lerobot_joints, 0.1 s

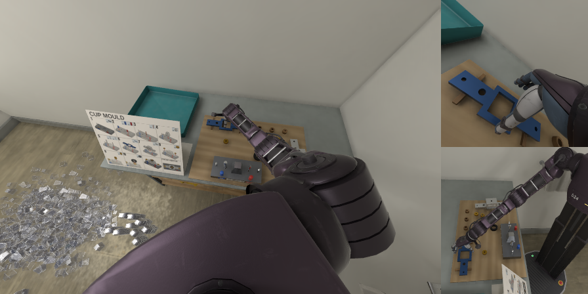R joints 26 24 -20 60 5 -52 53, 570 -316 73, 5 7 -100, 80 -60 0, 81, tips 12 -11 103, 17 87 105, 3 90 105, -10 90 102, -24 87 86. Torso joints 907. Base. Head -28 62. Camera 108 -33 749, 41 -22 -88, -47 -88 0
{"j1.pos": 26.2, "j2.pos": 24.2, "j3.pos": -19.6, "j4.pos": 60.2, "j5.pos": 4.6, "j6.pos": -51.6, "j7.pos": 52.9, "grip.pos": 100, "thumb_x.pos": 12.4, "thumb_y.pos": -11.0, "thumb_z.pos": 103.0, "index_x.pos": 17.5, "index_y.pos": 86.9, "index_z.pos": 105.0, "middle_x.pos": 3.3, "middle_y.pos": 89.7, "middle_z.pos": 105.4, "ring_x.pos": -10.5, "ring_y.pos": 90.0, "ring_z.pos": 102.1, "little_x.pos": -23.5, "little_y.pos": 87.4, "little_z.pos": 85.8, "t1.pos": 907.3, "forward.pos": 0.0, "left.pos": 0.0, "turn_left.pos": 0.0, "pan.pos": -27.9, "tilt.pos": 62.0}

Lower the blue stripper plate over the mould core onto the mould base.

{"j1.pos": 26.9, "j2.pos": 22.6, "j3.pos": -20.0, "j4.pos": 54.5, "j5.pos": 3.1, "j6.pos": -47.0, "j7.pos": 53.5, "grip.pos": 100, "thumb_x.pos": 12.4, "thumb_y.pos": -9.9, "thumb_z.pos": 104.0, "index_x.pos": 17.4, "index_y.pos": 88.7, "index_z.pos": 104.0, "middle_x.pos": 3.4, "middle_y.pos": 89.9, "middle_z.pos": 104.8, "ring_x.pos": -10.4, "ring_y.pos": 90.0, "ring_z.pos": 102.0, "little_x.pos": -23.5, "little_y.pos": 87.5, "little_z.pos": 85.7, "t1.pos": 907.3, "forward.pos": 0.0, "left.pos": 0.0, "turn_left.pos": 0.0, "pan.pos": -27.8, "tilt.pos": 62.0}
